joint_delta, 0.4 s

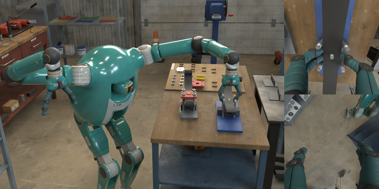R joints 127 133 -70 122 119 -113 -67, 270 -459 232, 0 0 -100, 0 100 0, 126, tips 0 -75 146, 12 74 147, -12 74 147. L joints 118 71 -87 69 -75 88 61, 622 336 99, 2 -3 -100, 79 61 0, 39, tips 0 29 145, 12 -27 146, -12 -27 147. Torso joints 380. Base. Camera 1523 -1088 886, -68 61 -41, 68 73 -4

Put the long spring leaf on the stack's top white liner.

Ri500500500 L499501500503499499502505t500503500i500497500m500497500 B500500500
